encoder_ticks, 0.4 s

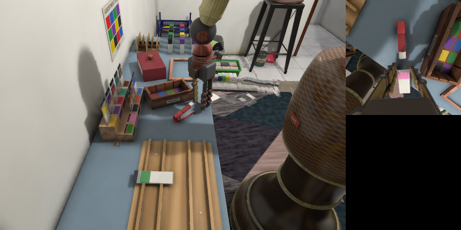R joints 16 30 35 97 -9 20 -47, 497 -151 33, -6 -4 -100, 63 -77 -1, 41. Torso joints 262. Camera 611 536 553, -1 -76 -65, -100 1 0
2233,2394,2445,3152,1940,2281,1517,41,262

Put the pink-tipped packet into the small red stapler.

2230,2394,2444,3151,1940,2282,1520,39,262
